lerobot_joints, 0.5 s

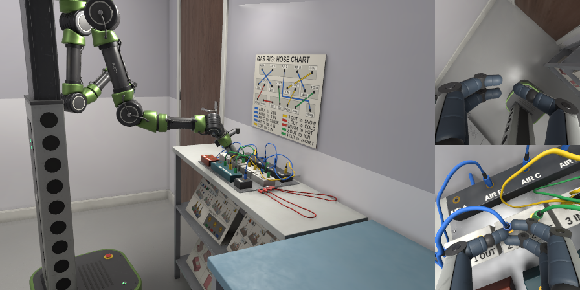R joints 23 8 81 51 -59 66, 633 -368 897, 56 -20 -80, -44 -89 -8, 0, tips 0 -7 128, 12 13 132, -12 1 128. L joints 26 -14 140 27 -110 100, 358 341 1058, 11 33 -94, 48 -84 -24, 16, tips 0 17 130, 12 -16 131, -12 -16 130. Torso joints 743. Base. Camera -299 -1572 1334, 54 80 -24, 83 -55 3
{"right_j1.pos": 22.7, "right_j2.pos": 7.6, "right_j3.pos": 80.7, "right_j4.pos": 50.6, "right_j5.pos": -59.1, "right_j6.pos": 65.5, "right_grip.pos": 0, "right_thumb_x.pos": 0.0, "right_thumb_y.pos": -7.4, "right_thumb_z.pos": 127.9, "right_index_x.pos": 11.5, "right_index_y.pos": 12.9, "right_index_z.pos": 132.3, "right_middle_x.pos": -11.5, "right_middle_y.pos": 0.6, "right_middle_z.pos": 127.7, "left_j1.pos": 25.9, "left_j2.pos": -14.1, "left_j3.pos": 140.5, "left_j4.pos": 27.2, "left_j5.pos": -109.5, "left_j6.pos": 100.2, "left_grip.pos": 13, "left_thumb_x.pos": 0.0, "left_thumb_y.pos": 17.1, "left_thumb_z.pos": 129.8, "left_index_x.pos": 11.5, "left_index_y.pos": -16.0, "left_index_z.pos": 130.7, "left_middle_x.pos": -11.5, "left_middle_y.pos": -16.1, "left_middle_z.pos": 130.5, "t1.pos": 742.9, "forward.pos": 0.0, "left.pos": 0.0, "turn_left.pos": 0.0}

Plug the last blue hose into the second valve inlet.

{"right_j1.pos": 22.9, "right_j2.pos": 7.5, "right_j3.pos": 80.1, "right_j4.pos": 50.8, "right_j5.pos": -59.0, "right_j6.pos": 65.0, "right_grip.pos": 0, "right_thumb_x.pos": 0.0, "right_thumb_y.pos": 12.2, "right_thumb_z.pos": 112.0, "right_index_x.pos": 11.5, "right_index_y.pos": -8.1, "right_index_z.pos": 118.3, "right_middle_x.pos": -11.5, "right_middle_y.pos": -10.6, "right_middle_z.pos": 119.6, "left_j1.pos": 25.8, "left_j2.pos": -14.1, "left_j3.pos": 140.5, "left_j4.pos": 27.2, "left_j5.pos": -109.6, "left_j6.pos": 100.3, "left_grip.pos": 13, "left_thumb_x.pos": 0.0, "left_thumb_y.pos": 17.6, "left_thumb_z.pos": 130.0, "left_index_x.pos": 11.5, "left_index_y.pos": -15.5, "left_index_z.pos": 131.1, "left_middle_x.pos": -11.5, "left_middle_y.pos": -15.3, "left_middle_z.pos": 130.9, "t1.pos": 742.7, "forward.pos": 0.1, "left.pos": 0.0, "turn_left.pos": 0.0}
